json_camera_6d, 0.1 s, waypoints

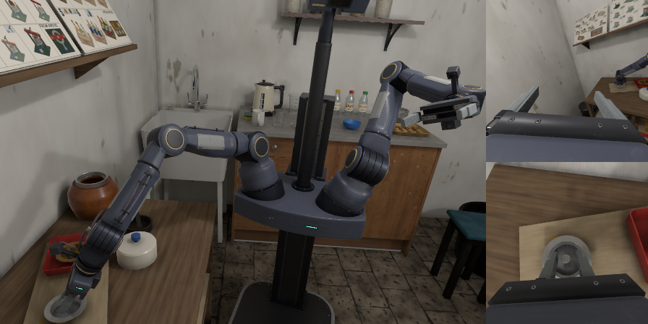R -469 367 868, -56 80 20, -26 -41 88, 36. L 430 -99 754, -77 28 -58, -59 5 81, 110. Base. Camera 756, 6 -91 -41
{"right": {"position": [-0.469, 0.367, 0.868], "rotation": [-0.784, -0.442, -0.436, -0.258, -0.406, 0.876], "gripper": 0.036}, "left": {"position": [0.430, -0.099, 0.754], "rotation": [-0.261, -0.957, -0.125, -0.587, 0.055, 0.808], "gripper": 0.110}, "base": [0.000, 0.000, 0.000]}

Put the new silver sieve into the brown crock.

{"right": {"position": [-0.470, 0.368, 0.868], "rotation": [-0.789, -0.440, -0.428, -0.250, -0.406, 0.879], "gripper": 0.000}, "left": {"position": [0.430, -0.100, 0.754], "rotation": [-0.260, -0.958, -0.124, -0.587, 0.055, 0.808], "gripper": 0.110}, "base": [0.000, 0.000, 0.001]}
